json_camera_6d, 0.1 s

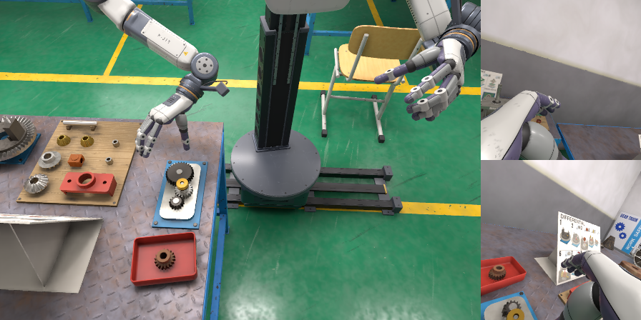R -185 -27 823, -14 92 37, -73 15 -66, 96, tips 15 -12 123, 21 106 124, 4 106 125, -13 107 122, -28 103 103. L 266 -122 563, -87 45 20, -6 -50 86, 96, tips 15 12 123, 21 -106 124, 4 -106 125, -13 -107 122, -28 -104 102. Base. Camera 1547, 0 -63 -78
{"right": {"position": [-0.185, -0.027, 0.823], "rotation": [0.665, 0.363, -0.653, -0.734, 0.151, -0.663], "gripper": 0.096, "thumb": [0.015, -0.012, 0.123], "index": [0.021, 0.106, 0.124], "middle": [0.004, 0.106, 0.125], "ring": [-0.013, 0.107, 0.122], "little": [-0.028, 0.103, 0.103]}, "left": {"position": [0.266, -0.122, 0.563], "rotation": [-0.491, -0.737, -0.464, -0.063, -0.502, 0.863], "gripper": 0.096, "thumb": [0.015, 0.012, 0.123], "index": [0.021, -0.106, 0.124], "middle": [0.004, -0.106, 0.125], "ring": [-0.013, -0.107, 0.122], "little": [-0.028, -0.104, 0.102]}, "base": [0.000, 0.000, 0.000]}

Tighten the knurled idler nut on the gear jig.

{"right": {"position": [-0.197, -0.054, 0.825], "rotation": [0.731, 0.211, -0.649, -0.653, -0.061, -0.755], "gripper": 0.096, "thumb": [0.015, -0.012, 0.124], "index": [0.021, 0.106, 0.124], "middle": [0.004, 0.106, 0.125], "ring": [-0.013, 0.107, 0.122], "little": [-0.028, 0.104, 0.103]}, "left": {"position": [0.266, -0.121, 0.563], "rotation": [-0.492, -0.736, -0.465, -0.063, -0.502, 0.862], "gripper": 0.096, "thumb": [0.015, 0.012, 0.123], "index": [0.021, -0.106, 0.124], "middle": [0.004, -0.106, 0.125], "ring": [-0.013, -0.107, 0.122], "little": [-0.028, -0.104, 0.102]}, "base": [0.000, 0.000, 0.000]}
